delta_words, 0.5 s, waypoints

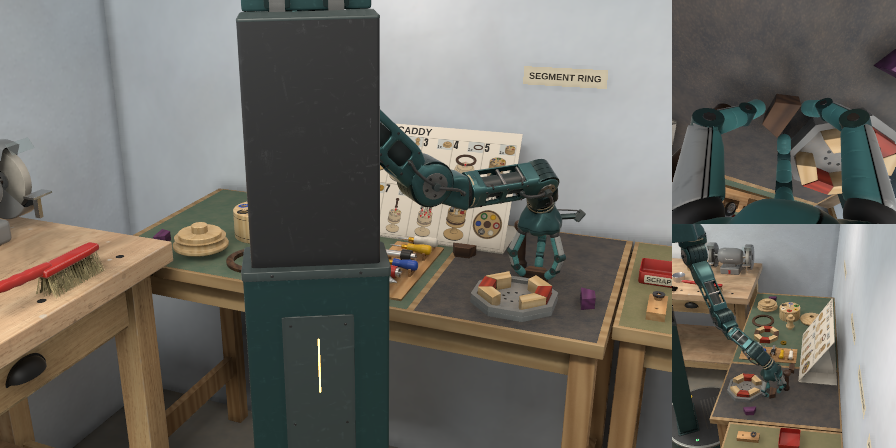R 434 729 1638, 0 100 0, -37 0 -93, 50, tips 0 -34 152, 28 16 152, -29 17 152. Base. Camera 760, -1 35 94, 100 2 0

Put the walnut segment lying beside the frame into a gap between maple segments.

R right 1 down 3 tipaway 0 close 13t500507500i494497500m505497500 B500500500
